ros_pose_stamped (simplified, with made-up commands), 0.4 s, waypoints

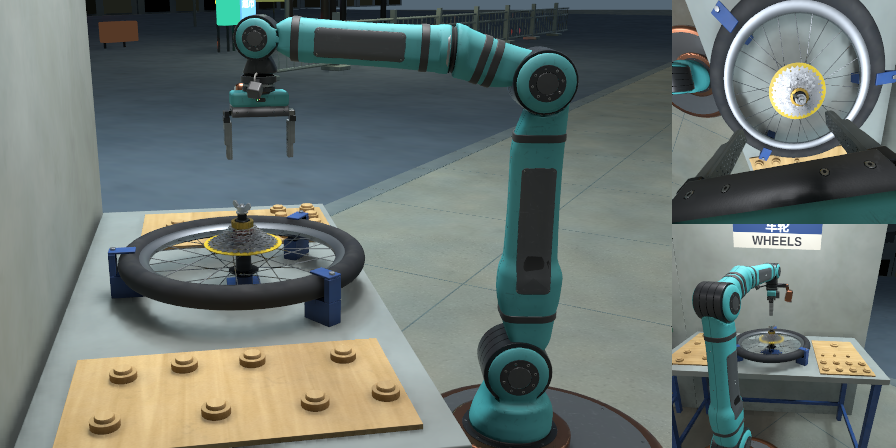R 562 -180 288, 1 0 -100, 100 -7 1, 110. Camera 884 1357 601, -29 -92 -28, -95 30 0
pose: {position: {x: 0.5622, y: -0.1802, z: 0.2877}, orientation: {x: 0.730, y: 0.683, z: 0.002, w: 0.002}}
gripper: {position: 0.1100}

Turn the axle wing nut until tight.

pose: {position: {x: 0.5559, y: -0.1796, z: 0.2981}, orientation: {x: 0.730, y: 0.684, z: 0.001, w: 0.001}}
